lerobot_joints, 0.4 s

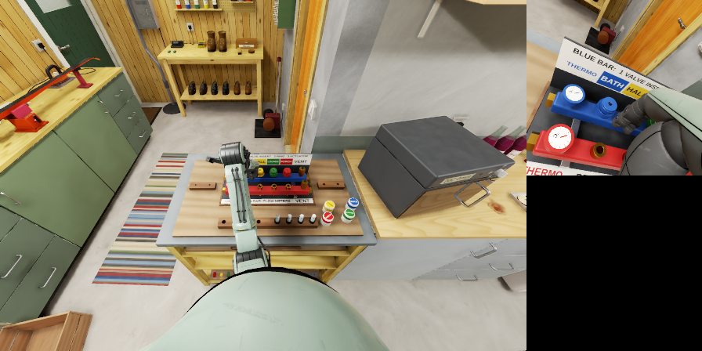R joints -19 25 109 -15 -109 24, 619 156 1028, -16 4 -99, 96 -23 -16, 115, tips 19 -12 148, 30 122 150, 8 124 150, -13 48 80. Torso joints 703. Base. Head 7 49. Camera 108 10 1680, 65 8 -75, 12 -99 0
{"j1.pos": -18.9, "j2.pos": 24.9, "j3.pos": 109.0, "j4.pos": -15.0, "j5.pos": -109.4, "j6.pos": 24.1, "grip.pos": 100, "thumb_x.pos": 19.4, "thumb_y.pos": -12.5, "thumb_z.pos": 147.6, "index_x.pos": 30.4, "index_y.pos": 121.6, "index_z.pos": 150.4, "middle_x.pos": 7.9, "middle_y.pos": 124.1, "middle_z.pos": 149.9, "ring_x.pos": -13.4, "ring_y.pos": 48.3, "ring_z.pos": 79.8, "t1.pos": 703.2, "forward.pos": 0.0, "left.pos": 0.0, "turn_left.pos": 0.0, "pan.pos": 7.0, "tilt.pos": 49.0}

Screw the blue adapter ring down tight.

{"j1.pos": -14.3, "j2.pos": 23.7, "j3.pos": 110.8, "j4.pos": -3.0, "j5.pos": -97.6, "j6.pos": 8.8, "grip.pos": 75, "thumb_x.pos": 19.4, "thumb_y.pos": 4.3, "thumb_z.pos": 148.8, "index_x.pos": 30.3, "index_y.pos": 107.5, "index_z.pos": 149.8, "middle_x.pos": 7.9, "middle_y.pos": 106.2, "middle_z.pos": 149.9, "ring_x.pos": -13.4, "ring_y.pos": 48.3, "ring_z.pos": 80.0, "t1.pos": 703.2, "forward.pos": 0.1, "left.pos": 0.0, "turn_left.pos": 0.0, "pan.pos": 6.9, "tilt.pos": 49.0}
